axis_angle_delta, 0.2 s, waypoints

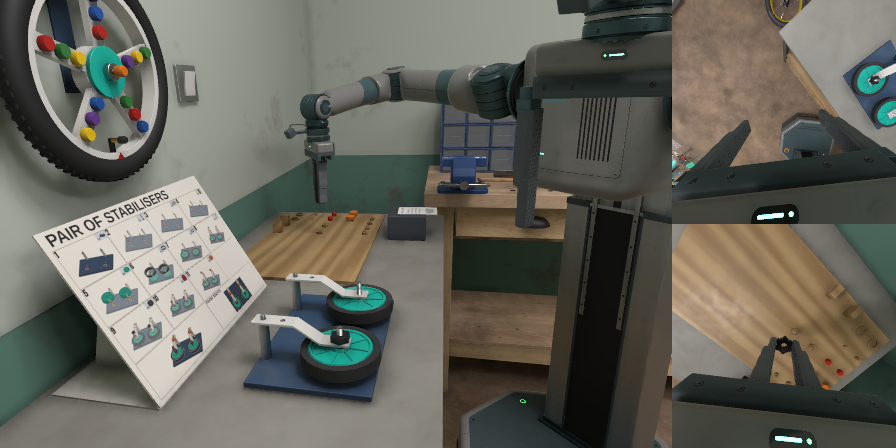R 366 -613 130, 0 -1 -100, -18 -98 1, 28. L 562 299 304, 0 0 -100, 26 -97 0, 128. Base. Camera 978 519 442, -48 -83 -29, -86 51 -4

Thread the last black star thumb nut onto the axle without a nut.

right position: 5.0 13.0 0.4; rotation: 0.10 0.02 -0.99 5.5; gripper: 0.0
left position: 0.0 0.0 0.0; rotation: -0.18 -0.07 -0.98 0.2
base: 0.0 0.0 0.0
